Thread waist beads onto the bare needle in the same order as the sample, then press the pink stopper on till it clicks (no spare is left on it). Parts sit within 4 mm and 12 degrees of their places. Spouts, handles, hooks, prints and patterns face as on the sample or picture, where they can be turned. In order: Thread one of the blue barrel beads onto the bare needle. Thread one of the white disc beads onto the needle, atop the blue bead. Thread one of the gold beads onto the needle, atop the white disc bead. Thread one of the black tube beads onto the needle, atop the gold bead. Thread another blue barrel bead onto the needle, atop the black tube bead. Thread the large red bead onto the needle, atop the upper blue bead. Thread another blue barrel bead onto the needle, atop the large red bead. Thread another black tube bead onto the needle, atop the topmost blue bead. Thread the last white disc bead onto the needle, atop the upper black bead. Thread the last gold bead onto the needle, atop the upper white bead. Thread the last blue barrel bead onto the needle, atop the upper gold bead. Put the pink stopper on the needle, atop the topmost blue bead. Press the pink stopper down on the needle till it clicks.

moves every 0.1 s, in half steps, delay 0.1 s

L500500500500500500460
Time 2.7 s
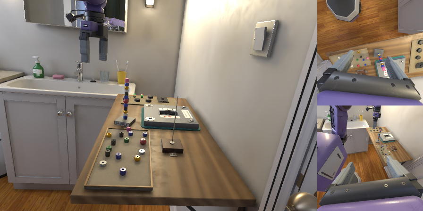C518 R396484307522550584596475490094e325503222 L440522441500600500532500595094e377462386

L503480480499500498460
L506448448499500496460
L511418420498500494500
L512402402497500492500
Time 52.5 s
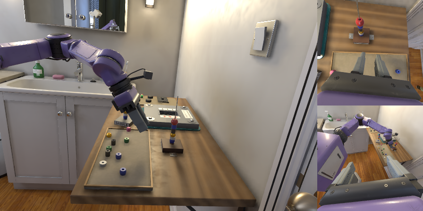C518 R396484307522550584596475490094e325503222 L488567395553585497493500400030e402512457

L436550428500508503500
L456540448500506503500
L477526472
hold
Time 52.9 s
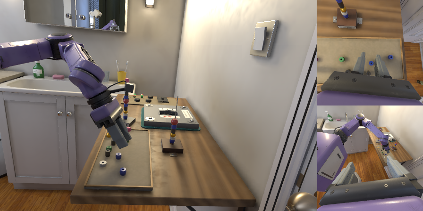C518 R396484306522550584596475490094e325503222 L479574384552585495489500401030e404512456

L495504496
hold
hold
L500500500
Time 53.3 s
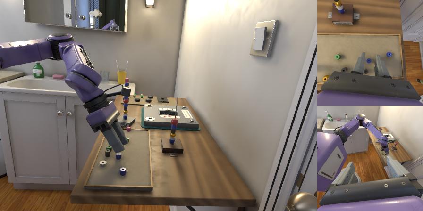C518 R396484307522550584596475490094e325503222 L477575383551586494489500401030e404512455

L500512500
L498532501
L498544501
L498540501
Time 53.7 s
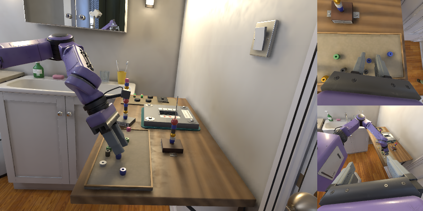C518 R396484307522550584596475490094e325503222 L477579383551586494489500401030e405513455

L500526500
L500512500
hold
hold
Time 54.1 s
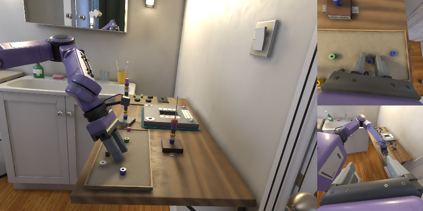C518 R396484307522550584596475490094e325503222 L477582383551586494489500401030e405514454

L500500500500500500482
hold
hold
hold
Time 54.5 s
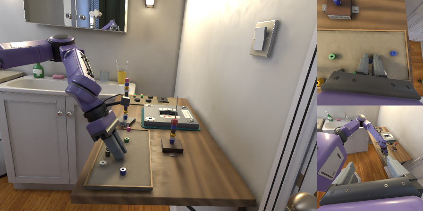C518 R396484307522550584596475490094e325503222 L477582383551586494489500401016e405514454

hold
L498500501500500500495
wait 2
L500500500
hold
L500496500
L503478500
L505452504
L516420508500498500500
L526396515500496500500
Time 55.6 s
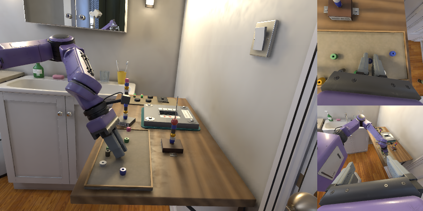C518 R396484307522550584596475490094e325503222 L478578383552586494489500401016e404513455

L541384525500494500500
L551384532500494500500
L562388536500494500500
L568394542500492500500
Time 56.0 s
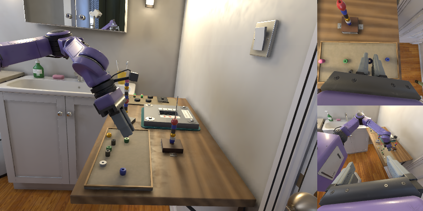C518 R396484307522550584596475490094e325503222 L483563386551586495491500400016e403509455

L577402547502492499500
L584408550502492499500
L590416555500494497500
L596426559499494498500
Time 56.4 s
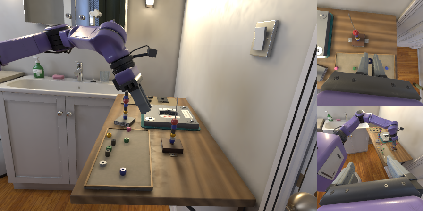C518 R396484307522550584596475490094e325503222 L495547394551586498495500400016e404504451

L601442562499494498500
L604458563500494497500
L588476552502494499500
L563490538
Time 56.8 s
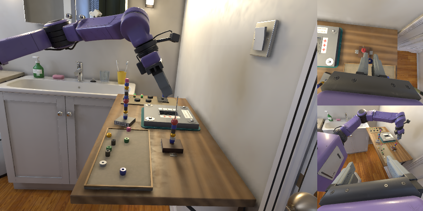C518 R396484307522550583596475489094e325503222 L510536403551586499498499400016e409501443

L535498521
L516502511
hold
hold
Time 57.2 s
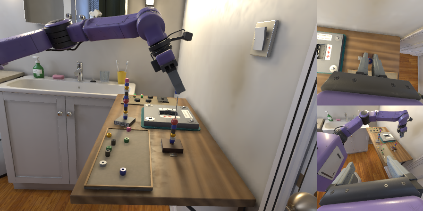C518 R396484307522550584596475490094e325503222 L518535408552586500500500400016e413501438

hold
L500508500
L500514500499500498500
L500524500
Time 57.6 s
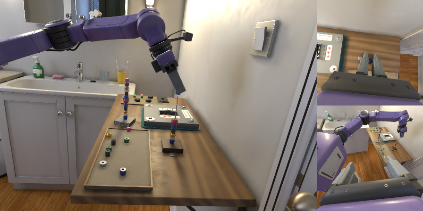C518 R396484307522550584596475490094e325503222 L519536408552586500500500400016e413501438

L500536500
L498562501
L498588501
L497598500
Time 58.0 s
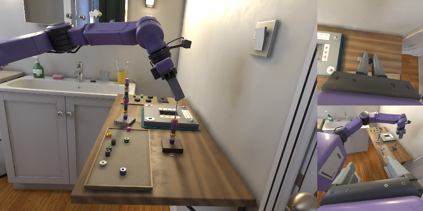C518 R396484307522550584596475490094e325503222 L519542408552585500500500400016e412503439

L497592500
L499562498
L500536500500500500514
hold
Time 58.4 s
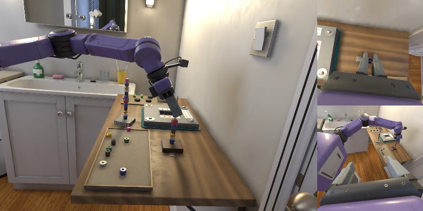C518 R396484307522550583596475490094e325503222 L519556408552585500500500400018e413508442

hold
hold
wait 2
L476500501
L449502498
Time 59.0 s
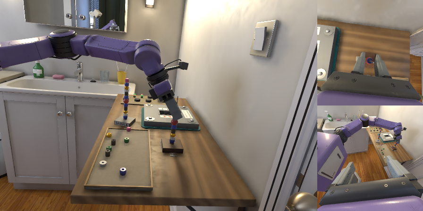C518 R396484307522550584596475490094e325503222 L519557408552585500500500400030e413509442

L413506497
L386512494500502503500e441514581
L371520491
L366530487
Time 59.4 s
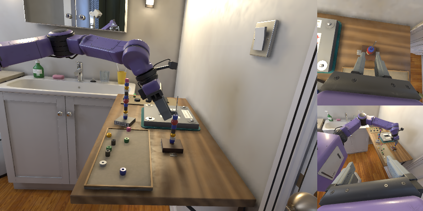C518 R396484307522550584596475490094e325503222 L505558408552585500500500400030e404510454

L368540483500502503500
L371552481
L376564480500502503500
L385572478
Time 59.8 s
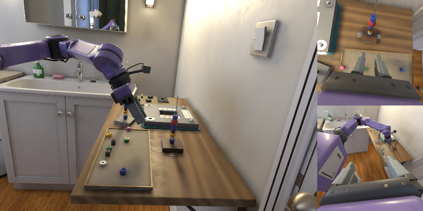C518 R396484307522550584596475490094e325503222 L487563405552585499499500400030e397515463

L410566482500502503500
L439552485
L467532492
hold
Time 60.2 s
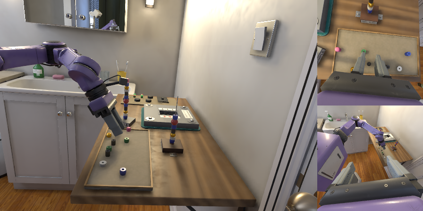C518 R396484307522550584596475490094e325503222 L471574402551586499498500400030e390521468

hold
L500500500501500502500
L500500500
hold
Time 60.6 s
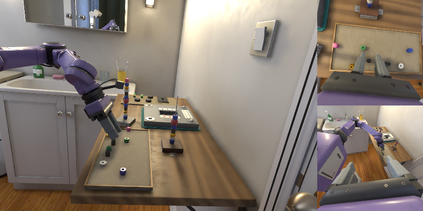C518 R396484307522550584596475490094e325503222 L470575402551586499498500400030e390522468

hold
L498520501
L498540501
L498546501
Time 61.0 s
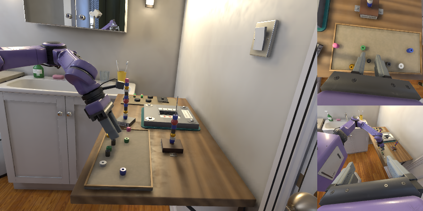C518 R396484307522550584596475490094e325503222 L470576402551586499498500400030e390521468

L498536501
hold
hold
hold
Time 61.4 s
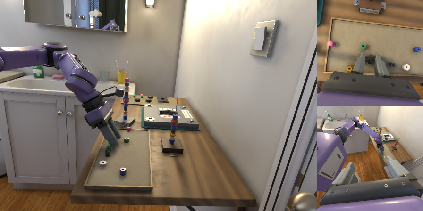C518 R396484307522550584596475490094e325503222 L469582402550586499498500400030e390522468

L500500500500500500480
hold
hold
hold
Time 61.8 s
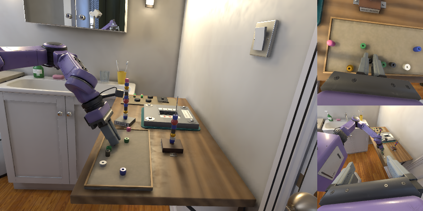C518 R396484307522550584596475490094e325503222 L469582402551586499498500400013e390522468

hold
L500500500500500500496
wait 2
L502478499
L506452501
L518418501
L532396503
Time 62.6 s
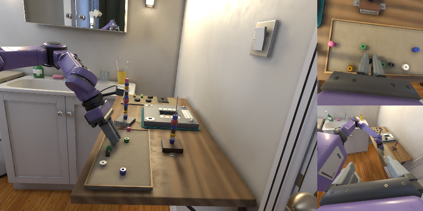C518 R396484307522550584596475490094e325503222 L470578402550586499498500400013e390521468

L549384506
L562382506500498500500
L576388508
L583392508
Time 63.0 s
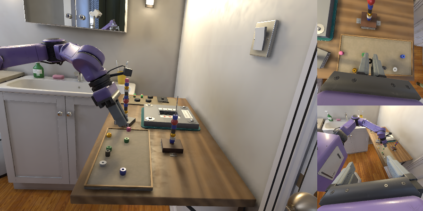C518 R396484307522550584596475490094e325503222 L476563403550586499498500400013e393517466

L593402511
L600408511
L607418513
L614428513500498497500
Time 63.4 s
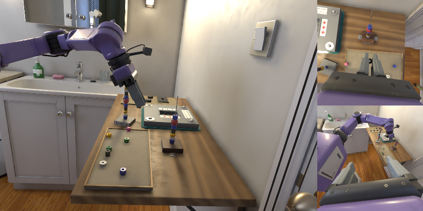C518 R396484307522550583596475490094e325503222 L490547405550587499499500400013e399508459

L620442514
L621458512
L603476511
L576490508
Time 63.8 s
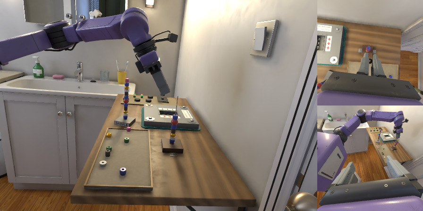C518 R396484307522550583596475489094e325503222 L509536407550587500499500400013e408502445

L542500506
hold
L505502504
hold
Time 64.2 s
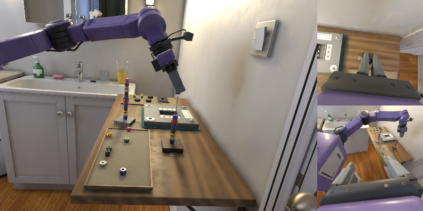C518 R396484306522550584596475490094e325503222 L518535408551586500500500400013e413502437

hold
hold
L500506500
L500514500
L500524500
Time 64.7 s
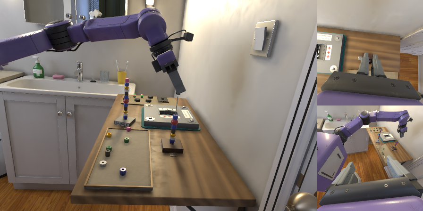C518 R396484307522550584596475490094e325503222 L519536408551586500500500400013e413502437

L500534500
L498554501
L498572501
L498578501
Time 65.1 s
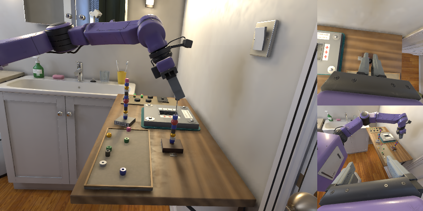C518 R396484307522550584596475490094e325503222 L519542408551586500500500400013e413503438

L500570500
L500550500
L499528498500500500517
hold
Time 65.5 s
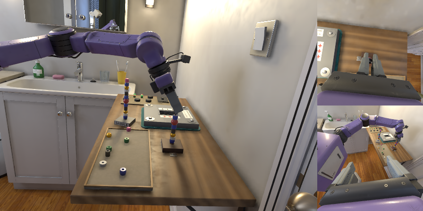C518 R396484307522550584596475490094e325503222 L519553408551586500500500400025e413508441

L500504500
hold
hold
hold
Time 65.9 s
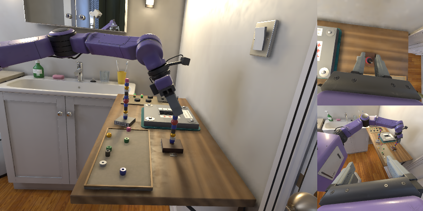C518 R396484307522550584596475490094e325503222 L519553408551586500500500400030e413508441

hold
L476500498
L448502494e473502545
L413508483e458510568
L388514466498504501500e450512574
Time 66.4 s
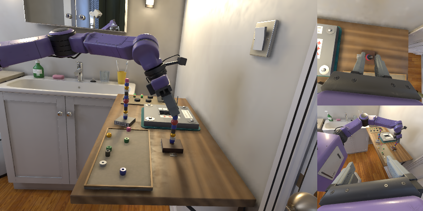C518 R397484306522550584596475490094e325503222 L514554408551586500500500400030e412508443

L378522449500508500500
L377532434500510500500
L383540420500512500500
L390546412498512501500
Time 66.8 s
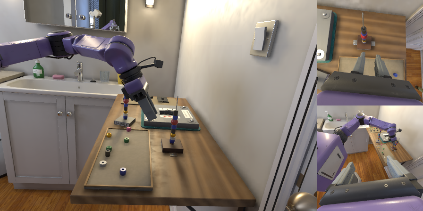C518 R396484307522550584596475490094e325503222 L496557400551586498496500400030e404510454

L397552407498514501500
L403558405498514501500
L410564402500514500500
L417568405501514502500
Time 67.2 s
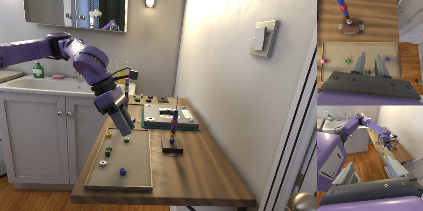C518 R396484307522550584596475490094e325503222 L480565385551586494489500401030e403511456

L436560423
L455546446498508501500
L476526471
hold
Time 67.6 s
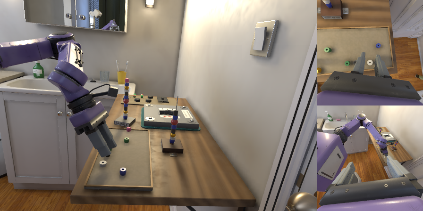C518 R396484306522550584596475490094e325503222 L470574373551586492484500401030e406511452

hold
L499500498500500500500
L499500498
hold
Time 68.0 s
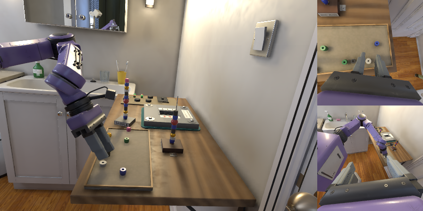C518 R396484307522550584596475490094e325503222 L469575372551586491483500401030e407512452

hold
L498522501
L497540502
L497546502
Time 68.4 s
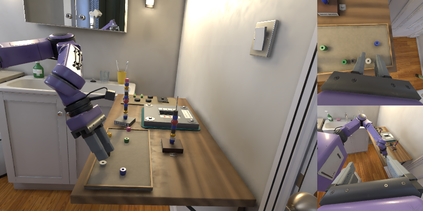C518 R396484307522550584596475490094e325503222 L469578372551586491483500401030e407512452

L498536501
hold
hold
hold
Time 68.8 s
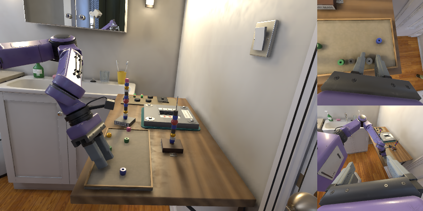C518 R396484307522550584596475490094e325503222 L469582372551586491483500401030e408514451

L500500500500500500484
hold
hold
hold
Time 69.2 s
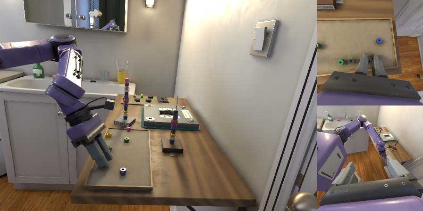C518 R396484307522550584596475490094e325503222 L469582372551586491483500401018e408514451

hold
L500500500500500500495
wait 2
L502478503
L508454507
L519422516500498500500
L532402523500496500500
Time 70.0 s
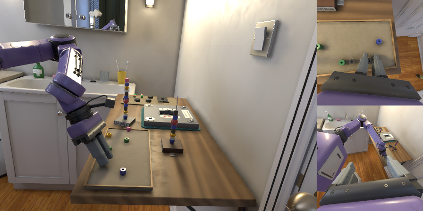C518 R396484307522550584596475490094e325503222 L469580372551586491483500401018e407513452

L548392534501492502500
L558394542501492502500
L568400549500490500500
L576406553500490500500
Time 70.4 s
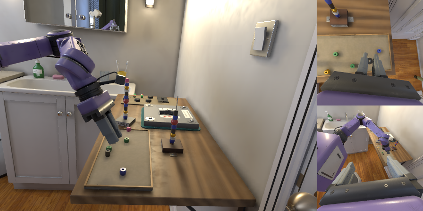C518 R396484307522550584596475490094e325503222 L477562378550586493487500401018e405508453

L582412557500490500500
L584416560502492499500
L588424562502492499500
L592430567500492497500
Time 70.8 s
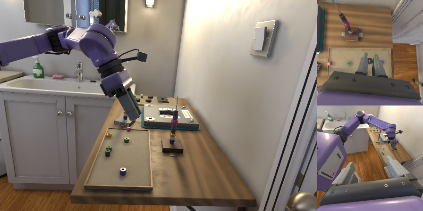C518 R396484307522550584596475490094e325503222 L490548387550586496492500400018e405504451

L596438569499490498500
L598446572499490498500
L601458572502490499500
L600468571502492499500
